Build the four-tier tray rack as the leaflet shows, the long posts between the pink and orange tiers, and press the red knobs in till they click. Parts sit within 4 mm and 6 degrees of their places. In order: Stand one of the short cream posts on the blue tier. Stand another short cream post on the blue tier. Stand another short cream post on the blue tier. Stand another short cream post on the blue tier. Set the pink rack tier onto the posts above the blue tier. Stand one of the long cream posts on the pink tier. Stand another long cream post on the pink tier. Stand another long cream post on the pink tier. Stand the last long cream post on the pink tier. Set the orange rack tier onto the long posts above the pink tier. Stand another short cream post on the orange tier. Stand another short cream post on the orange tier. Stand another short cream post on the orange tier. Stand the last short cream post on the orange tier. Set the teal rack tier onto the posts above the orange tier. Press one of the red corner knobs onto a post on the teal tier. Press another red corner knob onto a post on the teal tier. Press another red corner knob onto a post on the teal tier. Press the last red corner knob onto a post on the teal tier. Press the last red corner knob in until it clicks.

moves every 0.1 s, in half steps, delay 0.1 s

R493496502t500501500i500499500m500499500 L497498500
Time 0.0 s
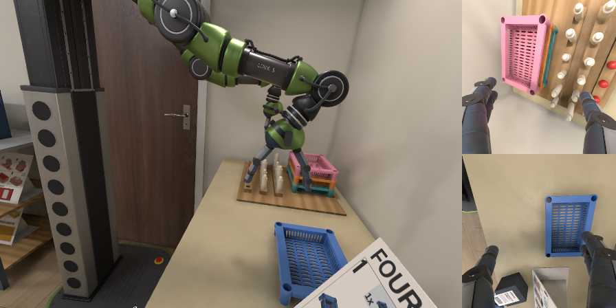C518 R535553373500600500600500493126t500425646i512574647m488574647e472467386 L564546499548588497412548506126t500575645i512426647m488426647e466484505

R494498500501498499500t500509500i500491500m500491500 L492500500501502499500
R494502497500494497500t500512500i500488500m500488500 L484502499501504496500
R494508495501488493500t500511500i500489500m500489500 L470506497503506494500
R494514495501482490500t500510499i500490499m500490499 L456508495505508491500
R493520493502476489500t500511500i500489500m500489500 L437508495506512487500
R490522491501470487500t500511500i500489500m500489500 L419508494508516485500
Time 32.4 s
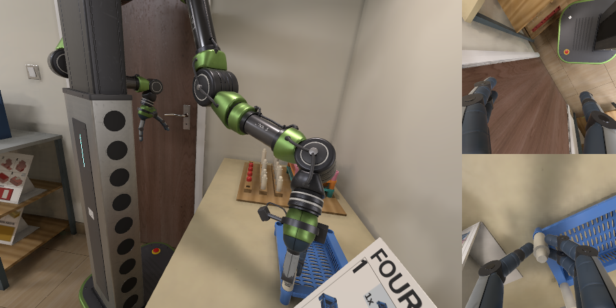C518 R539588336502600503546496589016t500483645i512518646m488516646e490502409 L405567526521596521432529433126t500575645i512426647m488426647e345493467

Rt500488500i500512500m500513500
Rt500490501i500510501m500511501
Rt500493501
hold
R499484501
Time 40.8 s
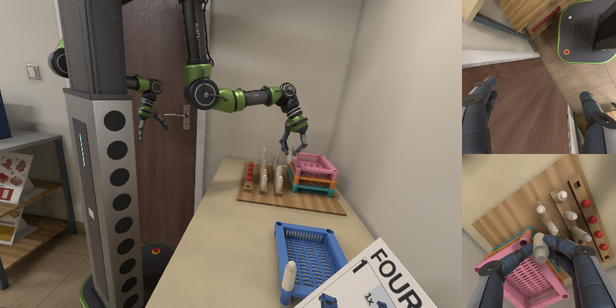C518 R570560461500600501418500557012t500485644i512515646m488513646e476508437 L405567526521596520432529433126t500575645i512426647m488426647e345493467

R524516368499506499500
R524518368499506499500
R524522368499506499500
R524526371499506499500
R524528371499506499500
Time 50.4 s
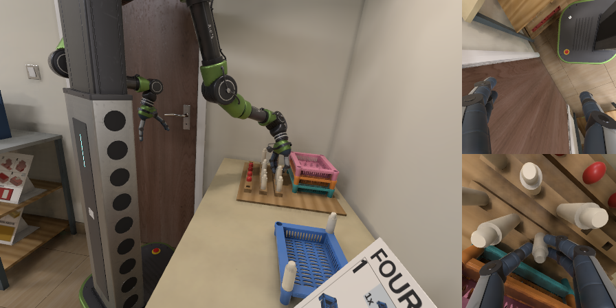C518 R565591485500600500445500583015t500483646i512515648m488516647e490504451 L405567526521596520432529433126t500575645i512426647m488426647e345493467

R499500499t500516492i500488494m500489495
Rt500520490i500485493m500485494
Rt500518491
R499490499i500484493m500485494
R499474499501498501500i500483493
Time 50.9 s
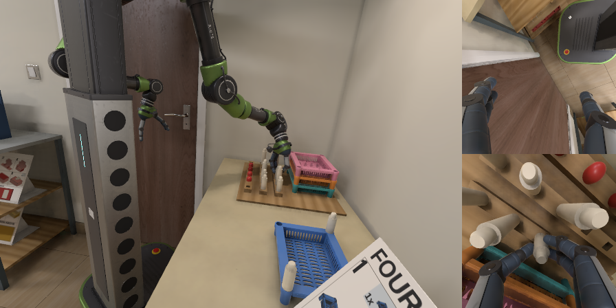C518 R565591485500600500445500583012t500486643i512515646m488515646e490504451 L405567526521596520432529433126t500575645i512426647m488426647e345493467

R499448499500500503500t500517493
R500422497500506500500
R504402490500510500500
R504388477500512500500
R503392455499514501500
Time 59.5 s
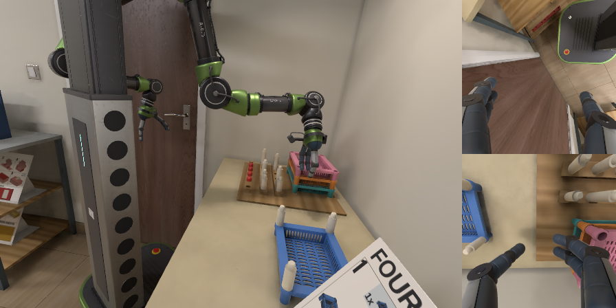C518 R578566433507600503503497600043t500469645i512530646m488530647e490506437 L405567526521596521432529433126t500575645i512426647m488426647e345493467

R573472601503512497500
R572474599503512497500
R561488584501510496500
R546506565501508496500
R526516540
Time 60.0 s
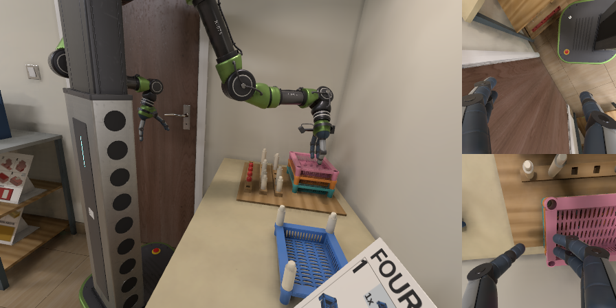C518 R594561455509600503511496599043t500469645i512530646m488530647e508498446 L405567526521596520432529433126t500575645i512426647m488426647e345493467

R512518519
hold
hold
R499500499
hold
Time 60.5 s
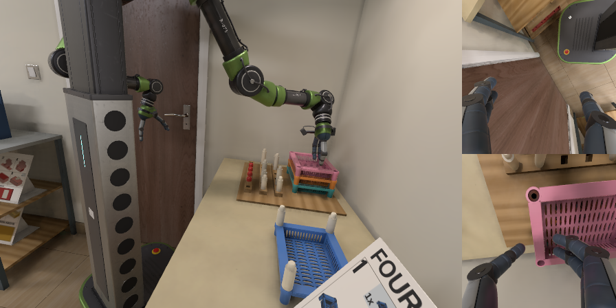C518 R598564460510599503513495599043t500469645i512530646m488530647e513495449 L405567526521596520432529433126t500575645i512426647m488426647e345493467

hold
hold
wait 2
R496498499
R494498497
hold
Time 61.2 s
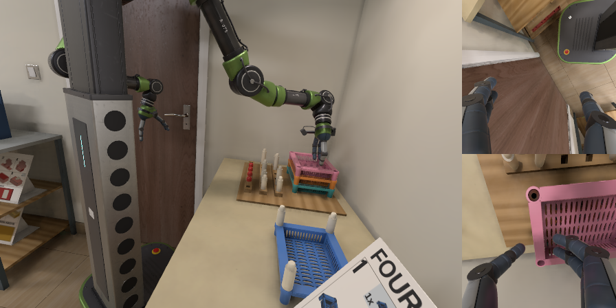C518 R598565460510599503513495599043t500469645i512530646m488530647e513495449 L405567526521596520432529433126t500575645i512426647m488426647e345493467

hold
hold
R499512499496500502500t500501500i500499500m500498500
R500526500490500502500t500507499i500495499m500494499
R500542503485500502500t500502500i500498500m500497500
R500548503483500501500t500509498i500493499m500493498
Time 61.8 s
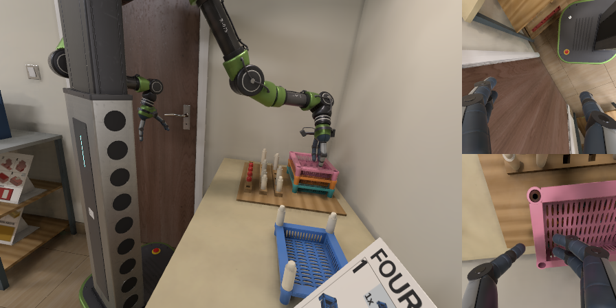C518 R598567460510600501513498599040t500471645i512529646m488528647e514494450 L405567526521596520432529433126t500575645i512426647m488426647e345493467

R499540501484500499500t500499501i500500501m500501501
R497526500489500501500m500502501
Rt500496501m500503501
Ri500501500
hold
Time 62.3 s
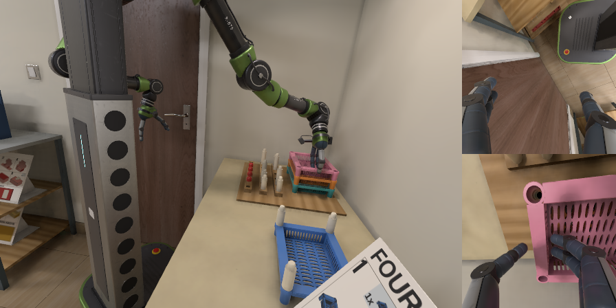C518 R598575460508599491513508599037t500473646i512527647m488526647e520489454 L405567526521596520432529433126t500575645i512426647m488426647e345493467

hold
hold
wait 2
R500500500
hold
hold
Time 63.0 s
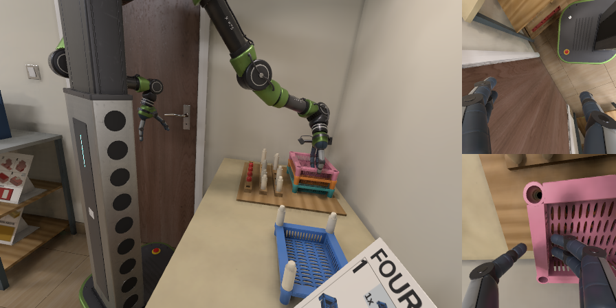C518 R598575460508599491513508599038t500472645i512527647m488527647e520489454 L405567526521596520432529433126t500575645i512426647m488426647e345493467

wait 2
Rt500508500i500492500m500491500
Rt500512500i500488500m500487500
Rt500512500i500488500m500487500
Rt500506500i500495500m500498499
Rt500505497i500496498m500495497
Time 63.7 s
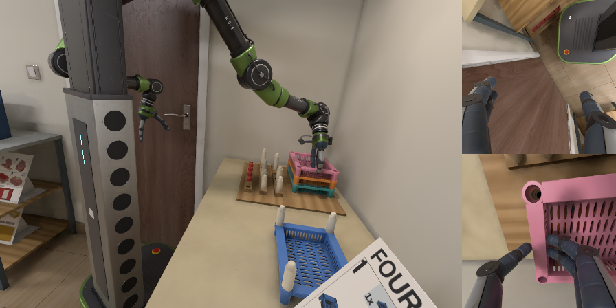C518 R598575460509599491513508599020t500481646i512518647m488518647e521489454 L405567526521596520432529433126t500575645i512426647m488426647e345493467

Rt500515492i500489495m500488494
Rt500524487i500481491m500480491
Rm500481492
R497494500501500499500i500481492m500481492
R497488500505500497500
R496480499511502497500
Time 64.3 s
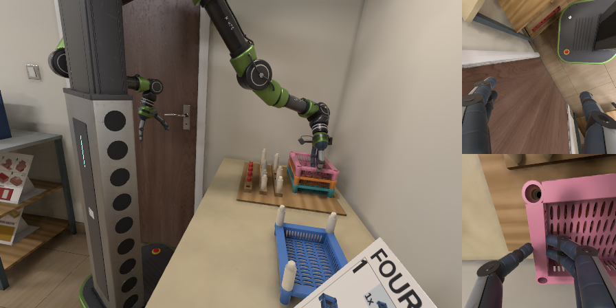C518 R598575460509599492513507599016t500483644i512517646m488516646e520489454 L405567526521596520432529433126t500575645i512426647m488426647e345493467

R497476497515502498500
R496474496517500499500
R497474497518500498500
R497468497515500498500t500520491i500480491m500479492
R497458497513500498500
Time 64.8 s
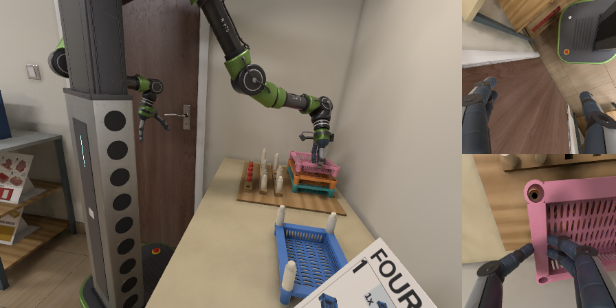C518 R598570460511599503513495599016t500485643i512518647m488518646e515493450 L405567526521596520432529433126t500575645i512426647m488426647e345493467

R499454499
R497460500
R497474500
Rt500519492i500479490m500478490
hold
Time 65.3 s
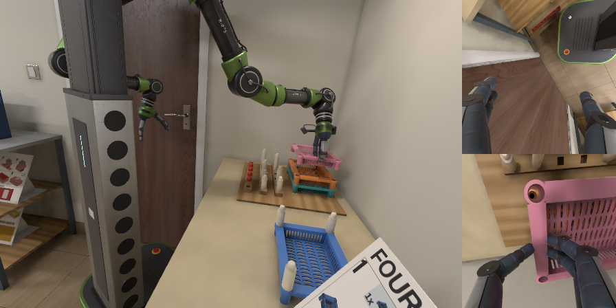C518 R598563460511599507513492599016t500485643i512518647m488518647e512495448 L405567526521596520432529433126t500575645i512426647m488426647e345493467

hold
R493496483501500499500
R487496467
R478496440
R470498419503500500500
R465498399
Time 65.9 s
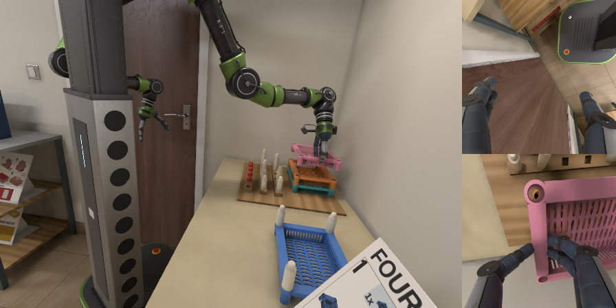C518 R597562455511599507513491599016t500485643i512518647m488518647e510497445 L405567526521596520432529433126t500575645i512426647m488426647e345493467

R458500385501500499500
R457500378501500499500
R454502375501500499500t500518493i500478490
R454500375
R452500374501500499500
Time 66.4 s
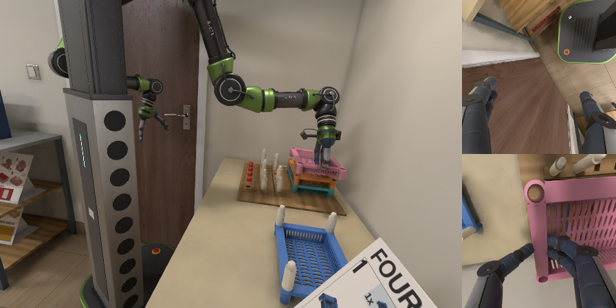C518 R589563431512599509513490599016t500485643i512518647m488518647e498503436 L405567526521596520432529433126t500575645i512426647m488426647e345493467

R452500374
R454502375
R454502375501500499500
R454502375
R454500375
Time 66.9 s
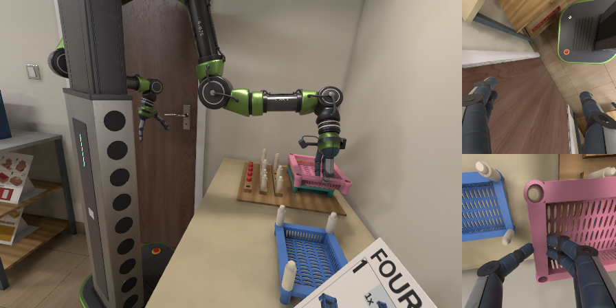C518 R579563404512599510513488598016t500484643i512518647m488517647e489506430 L405567526521596520432529433126t500575645i512426647m488426647e345493467

R454500375500498497500
R455500374
R455502374
R456500375
R456500375501500499500
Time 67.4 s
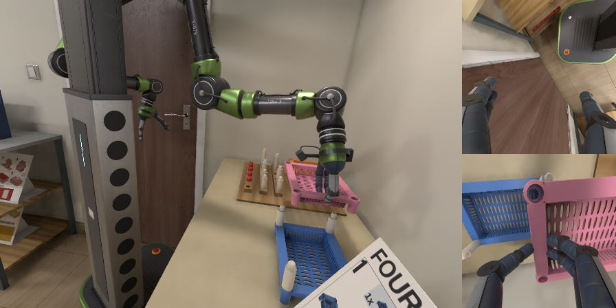C518 R570564376514598511512487599016t500484643i512518647m488517647e486506424 L405567526521596520432529433126t500575645i512426647m488426647e345493467

R460500380
R461500387
R468502404
R475502423
R482508451
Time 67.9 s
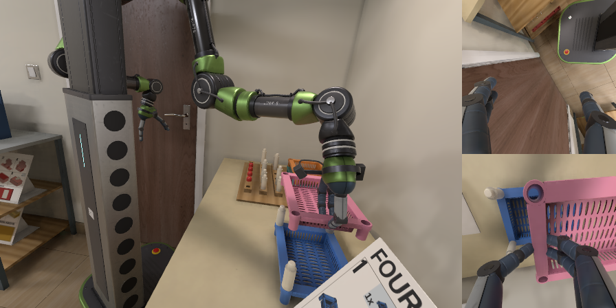C518 R561565351514598512511486598016t500484643i512518647m488517647e488504416 L405567526521596521432529433126t500575645i512426647m488426647e345493467

R489510477
R495508493
Rt500518493i500478489m500477489
hold
R499498501
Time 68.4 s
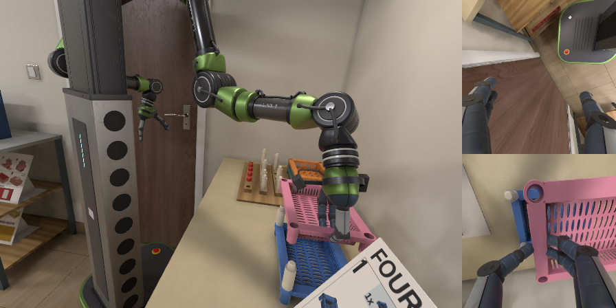C518 R559567344514598512512487598016t500484643i512517646m488517647e489503413 L405567526521596521432529433126t500575645i512426647m488426647e345493467

hold
hold
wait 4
R496500483497500500500
R492502464496502502500
R492510449493502502500
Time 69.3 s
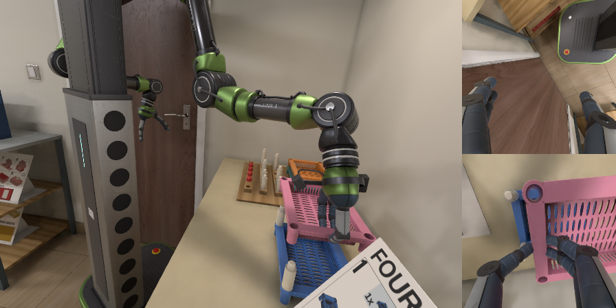C518 R559567344514598511512487599016t500484644i512517646m488517646e490503413 L405567526521596521432529433126t500575645i512426647m488426647e345493467

R490516448493502502500
R492522464493500502500
R495522482
R496524496
R499522501
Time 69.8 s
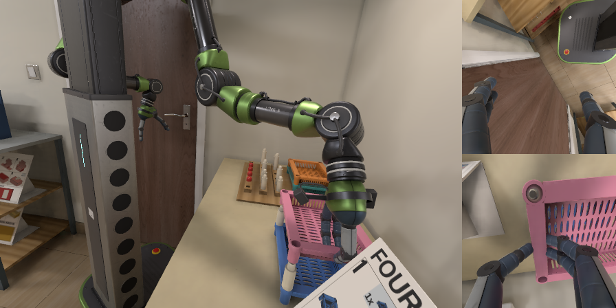C518 R558571334513599506512492599016t500484644i512517646m488517646e492501409 L405567526521596521432529433126t500575645i512426647m488426647e345493467

R499522501497500500500
R499518501496500499500
R499512501
hold
hold
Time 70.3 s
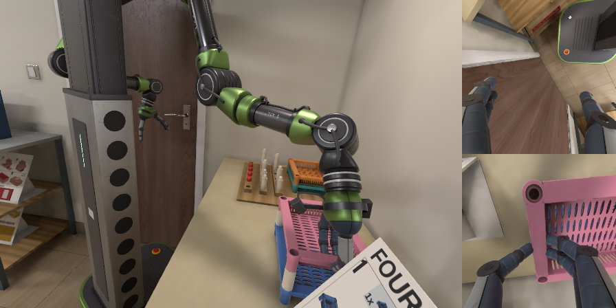C518 R558575334513599504512494599016t500483644i512517646m488516646e492501409 L405567526521596521432529433126t500575645i512426647m488426647e345493467

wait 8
R499498501
hold
hold
hold
hold
Rt500510497i500489496m500489496
Rt500501500i500499500m500499500
Rt500499500i500501500m500501500
Rt500497500i500502500m500503500
Rt500497500i500503500m500503500
Rt500491500i500509500m500510500
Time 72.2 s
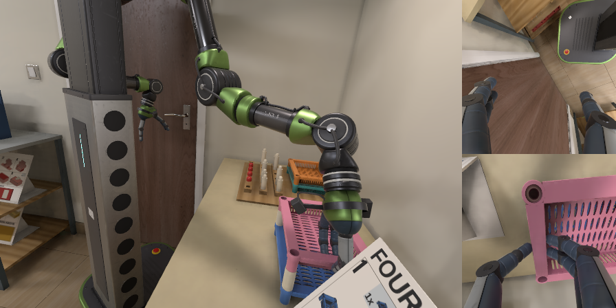C518 R558575334513599504512494599021t500481644i512519646m488518647e492501409 L405567526521596521432529433126t500575645i512426647m488426647e345493467

Rt500489501i500510500m500510500
Rt500492501
Rt500496501m500504500
Rt500498500i500502500m500502500
R499486501t500499500
